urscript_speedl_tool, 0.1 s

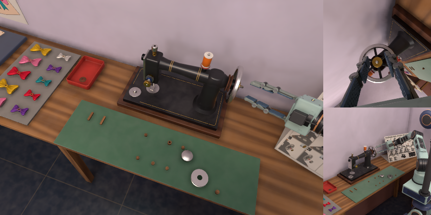R 335 562 433, -67 28 69, -12 87 -47, 42. Base. Camera 750, 5 84 54, 100 -6 0

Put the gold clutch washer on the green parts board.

speedl(in_tool([-0.015, -0.014, 0.038, 0.01, -0.01, 0.05]), a=5)
rq_move(172)
set_base([0.000, 0.000, 0.00])
